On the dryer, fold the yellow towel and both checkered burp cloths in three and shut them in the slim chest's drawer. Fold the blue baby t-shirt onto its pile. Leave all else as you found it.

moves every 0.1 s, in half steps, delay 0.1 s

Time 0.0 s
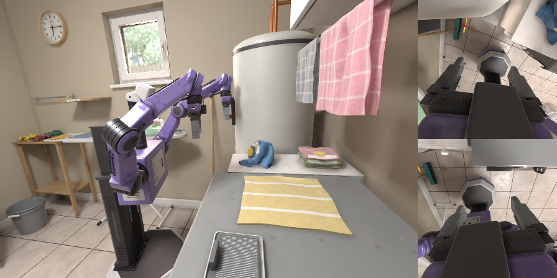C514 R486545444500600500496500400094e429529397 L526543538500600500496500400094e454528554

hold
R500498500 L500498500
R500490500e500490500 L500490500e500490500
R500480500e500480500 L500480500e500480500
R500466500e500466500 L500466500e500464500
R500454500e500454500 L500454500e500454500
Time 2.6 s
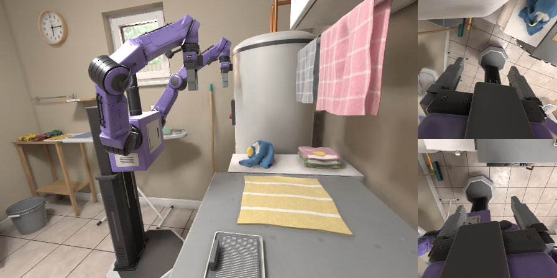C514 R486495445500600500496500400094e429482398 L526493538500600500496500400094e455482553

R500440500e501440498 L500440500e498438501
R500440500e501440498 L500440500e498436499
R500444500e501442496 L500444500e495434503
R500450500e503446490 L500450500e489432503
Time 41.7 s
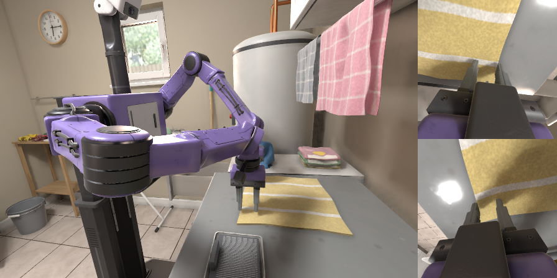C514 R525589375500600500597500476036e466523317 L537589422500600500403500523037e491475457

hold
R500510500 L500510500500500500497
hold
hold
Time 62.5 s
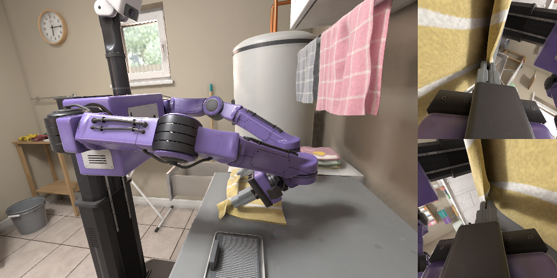C514 R514583378419555520554583487002e483522346 L525583425419556519446417513005e507519458

hold
R499502498
hold
hold
R498500499500500500510 L499500502501500498505
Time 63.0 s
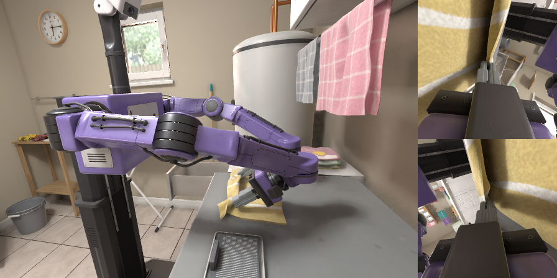C514 R514584377420556520555583487002e483522346 L525584425419556519446417513005e506519458

R498500499500500500508
R500500500 L500500500
hold
R500500500500498500520 L501500498500500500520
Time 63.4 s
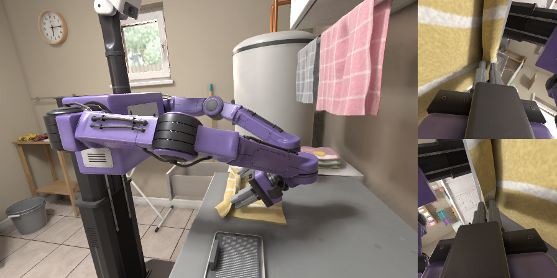C514 R514584377420556520555583487010e483522346 L525584425420556519445417513010e507519458

R502498501
R504496499 L505496497
R523486494498500493500 L523486494498500493500
R543474489496500486500e508478529 L543476489496500486500
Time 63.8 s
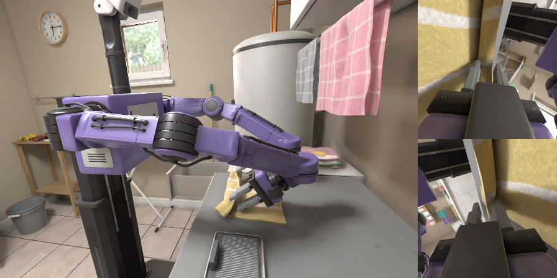C514 R514583377420556519555583487030e483522347 L526583425420556519445417513030e506520458

R551464488494500477500e507462519 L550464487494500477500
R547460489492500471500e502446501 L545460488493500473500
R532462491491500466500e489436468 L531460492493500467500
R517464490490500462500e477430441 L522462496490500462500
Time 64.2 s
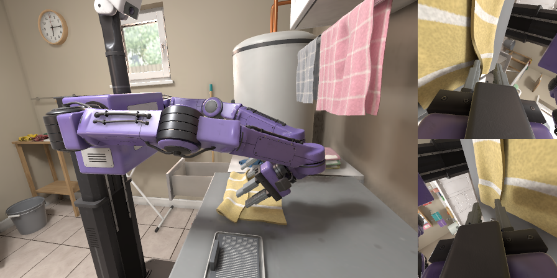C514 R521579376426565518563576485030e483515348 L532579423426565518437424515030e506515457

R509468490489500457500 L514466502489500457500
R505468491490500455500 L511470505488500455500
R503468490490500455500 L510470509489500453500
R503468490490500455500 L507472510489500453500
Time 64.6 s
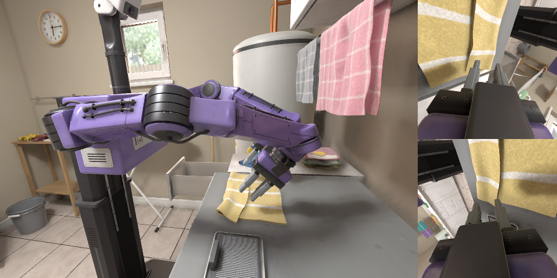C514 R523573374444582513579558481030e479505338 L535573423443581514421442519030e504494461

R499470489490500455500 L505472512489500453500
R495472488490500455500 L501472511488502455500
R490474485490500455500e446460436 L498474514488502455500
R487476486489500457500e443464440 L496474515489502457500
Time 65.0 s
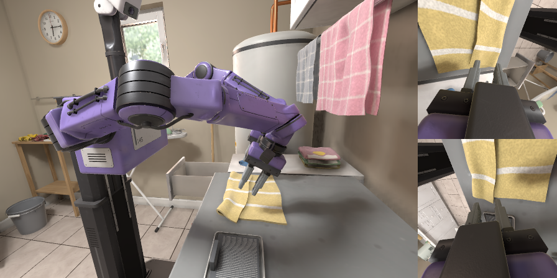C514 R523570373461592509589540478030e471497328 L535570425461592509411460521030e496477464

R487480488490500462500e449474448 L494478515490500462500
R488484490492500469500 L494484513492500469500e447438510
R492490493 L495490509
L498496506497500489500
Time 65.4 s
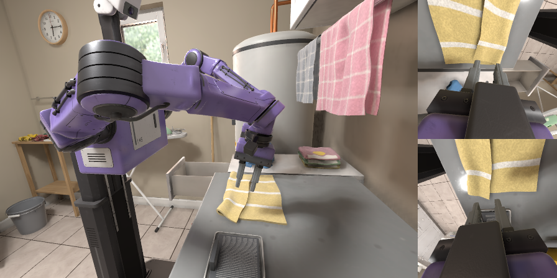C514 R521566371482598505595519477030e464493321 L534566427481598505405481523030e488467467

hold
hold
hold
hold
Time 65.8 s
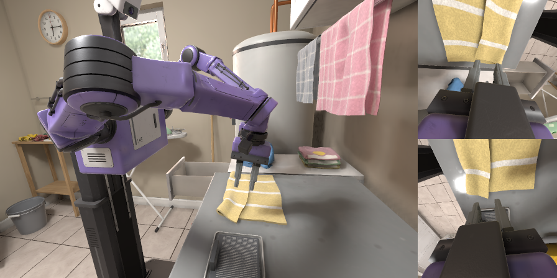C514 R521566370483598504596518477030e464493320 L534566428483599504404483523030e487465467

R488518507499500496500 L493516502499500498500
R475538514498500491500 L486538504498500493500
R462566522496500484500 L478566510496500486500
R452584528493500479500 L473584513495500480500
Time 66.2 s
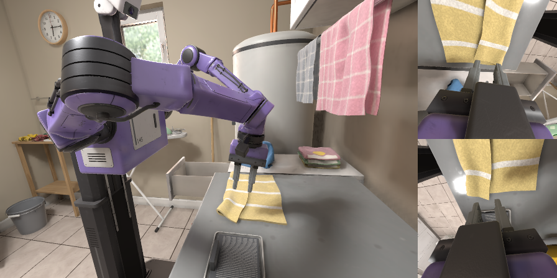C514 R518570372486599504596514477030e463494319 L533570428486599503404485524030e487465466

R455590526494500477500e491524481 L473588513495500476500
R462586522495500476500e494526484 L478584510495500476500
R473576515497500482500e500530487 L483574508495500480500
R483566510 L488566505
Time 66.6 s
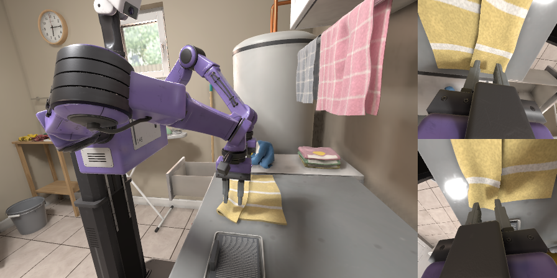C514 R512583375498600500597502476030e462497317 L529583430498600501403497524030e486466463

R490550505 L493552504
R495536503 L497536503
R498520501 L498520501
hold
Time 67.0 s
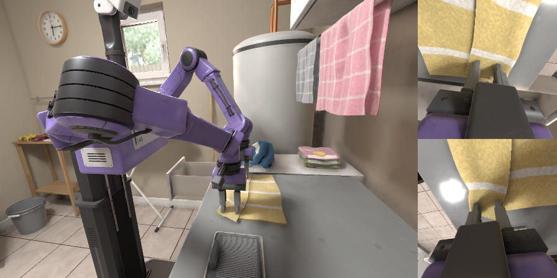C514 R511589376500600500597500476030e463500317 L529590430500600500403500524030e487468461

hold
R501506498498500499497
R501504498498500499496 L500504500
R501504498498500499509
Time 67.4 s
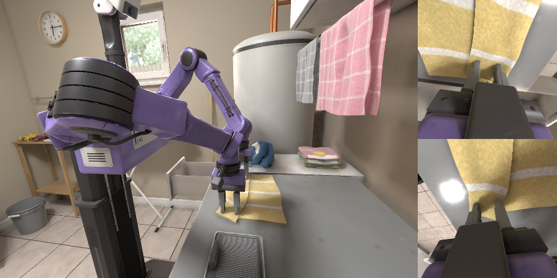C514 R511590376500600500597500476029e463500317 L528590430501600500403501524030e487468461

R501504498500500500500
hold
hold
hold
R504504499 L499504502
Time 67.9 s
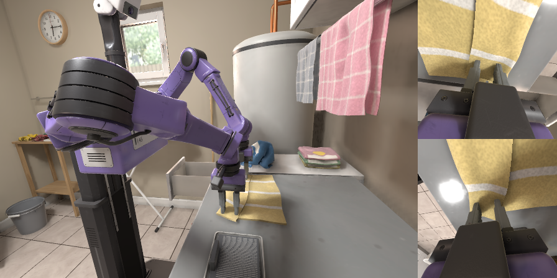C514 R511590376500600500597500476029e463500316 L528590430501600500403501524030e487468461

R506504500 L496504505
R512504503 L493504508
R517504505 L490504512
R521504506 L489504516
R523504507 L489504518
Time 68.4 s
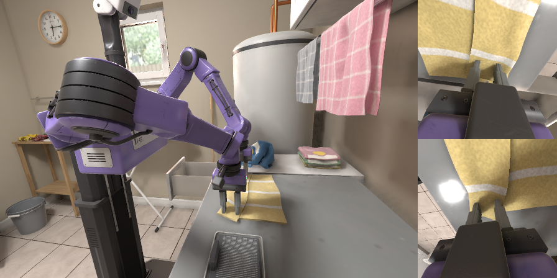C514 R512590376500600500597500476030e464500318 L528590431501600500403501524030e487468461

R525504507 L489504518
R522504509 L489504518
R521504506 L489504516
R517504507 L492504514
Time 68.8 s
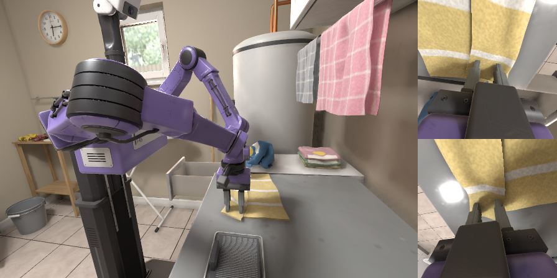C514 R515590377500600500597500476029e466500320 L526590433501600500403501524030e486467462

R512504503
hold
hold
hold
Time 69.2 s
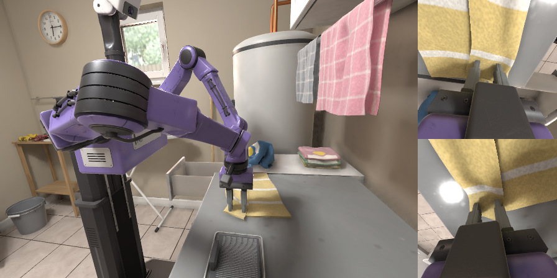C514 R517590378500600500597500476030e467500320 L525590435501600500403501524030e486466463

R502494499 L499494502501500502500
R502486499499500502500 L501486502501500504500
R502480494501500504500 L508480502500500506500
R503478488502500507504 L514478502502500507503
R506480481502500509500e492502491 L529480502502500509500
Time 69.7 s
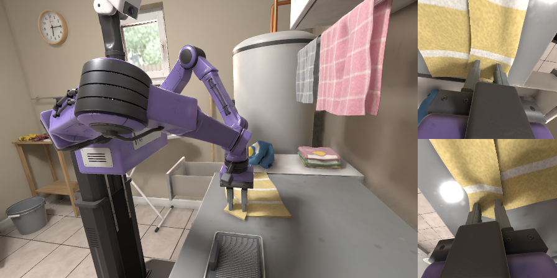C514 R517588378499600500597501477030e466499320 L525588435499600500403499524030e486466464

R508488473502500509500 L539488501504500509500
R509500476502500509500 L537502500
R507514481 L529514500502500507500
R505524489 L517524499
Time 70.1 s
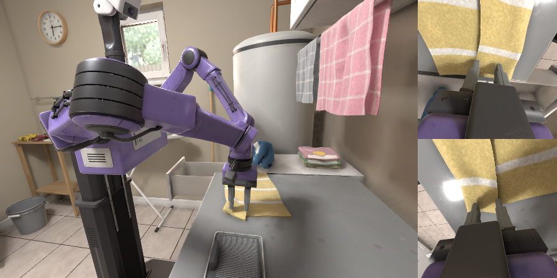C514 R518587374495600501597506477034e465501319 L530587435494600502403494524033e489468466

R501528496 L508528500
R499522498 L502522499
hold
hold
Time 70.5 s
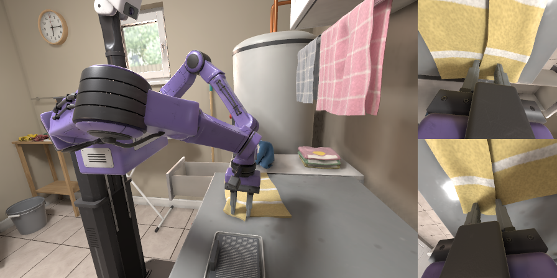C514 R518590373494600502597507477033e466502319 L532590435493600502403493524033e492471465

R500506500
hold
hold
R498504499499500502494 L498504499500500500494
R496504501499500502490 L496504501500500500490
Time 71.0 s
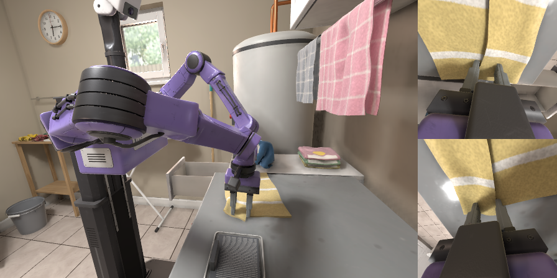C514 R518590374494600502597506477033e466502319 L532590435493600502403493524031e492471465

R494504500 L494504500
R491504502500500500492 L493504502500500500492
R491504502 L491504502
R491506502500500500494 L491504504500500500494
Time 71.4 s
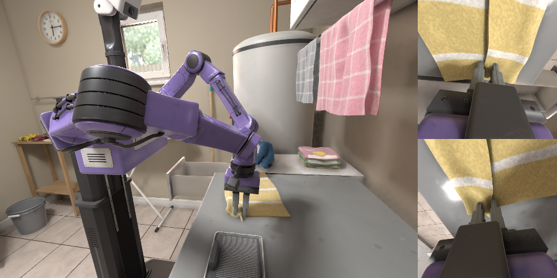C514 R518590374494600502597507476016e466502319 L531590435493600502403493524016e491471465

R491506502 L491504502
R493506502499500502497 L491506502500500500496
R491504502 L491506502
R491506502 L491506502
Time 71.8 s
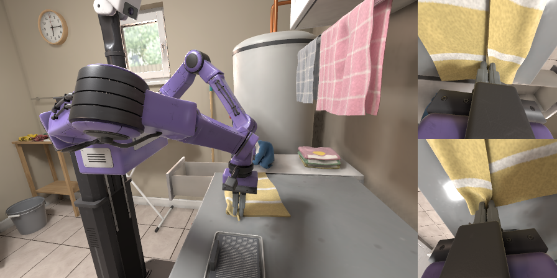C514 R516590374494600502597507476007e465502319 L530590435494600502403493523006e491470465

L491506504
R492506500 L491506504
hold
hold
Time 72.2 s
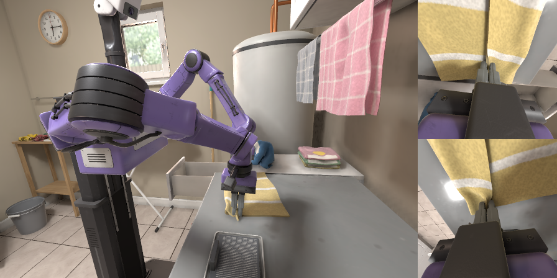C514 R516590374493600502597507476007e465502319 L529590436494600502403494523006e490470465

hold
hold
R498496499500498500500 L498496501499498502500
R498484501 L496484501
R498470501500496500500e493490496 L495472503499496502500
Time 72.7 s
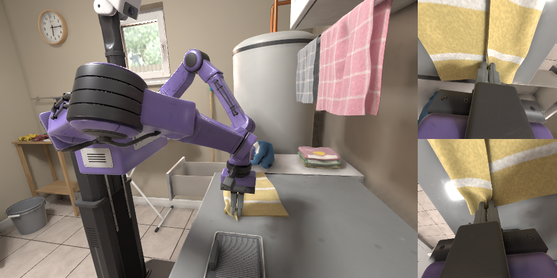C514 R515590374494600502597507477006e465501318 L529590436493600501403493523006e490469466

R499460504500494500495e494486498 L494460505500494500500
R501460504500492500500e494486498 L491458508500492500500
R502466507500492500500e498488501 L489466509500492500500
R506480508499490502500 L486478513500490500500
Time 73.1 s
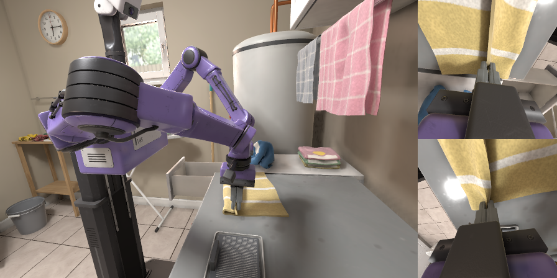C514 R515584375494600502598507480004e464499318 L528584436493600501402493520006e487465467

R512490510499488502500 L483490516502490501500
R519502514500486500500 L477500521502488501500
R525508515500486500500 L471506523502486501500
R527512516501488498500 L468508524500488500500
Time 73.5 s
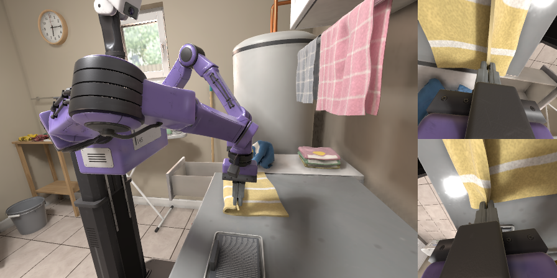C514 R517583376493600501599507486004e466499320 L525583439493600501401493514006e485463468

R525514515500490500500 L471508521500490500500
L481506515
R508508507
L495502503
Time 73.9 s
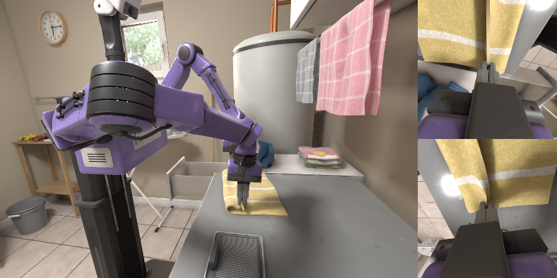C514 R521585379493600501599508490004e469501323 L521584442493600501401493510006e483462469

hold
hold
hold
R500506500499498498500 L498508501
R500514500 L498518501501500498500
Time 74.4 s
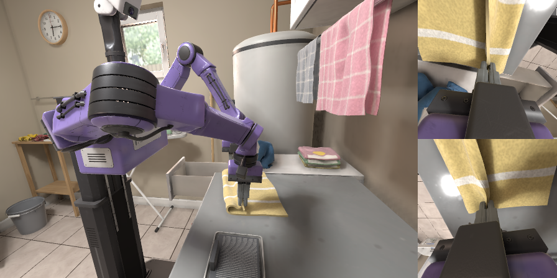C514 R521585379493600501599507490004e469501323 L521585442493600501401493510006e483462469

R500526500499498496500 L498530501499500496500
R498532499499500496500 L498536501
R496528499500502494500 L498532499499502496500
R494520498499506496500 L501524498499506496500
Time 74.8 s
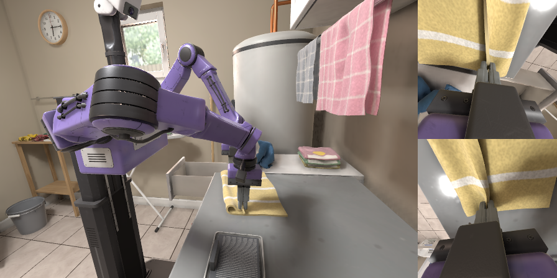C514 R520589379495600500599505490004e469502323 L520589442495600501401495510006e485464467

R490510493499512496500 L505512491499512496500
R484506485501516498500e486502483 L511506482501518498500e504508485
R478506475500520500500e478500475 L519504472500520500500
R475506466500522500500e472500469 L525504464500522500500
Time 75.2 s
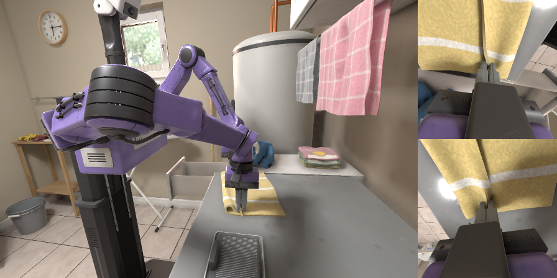C514 R518590377497600501598503482004e467502321 L522590440496600501402496518006e486465466

R475506466500520500500 L526504462500520500500
R476504468500516500500 L523504465500516500500
R483504479 L515504475
R489504486499506502500
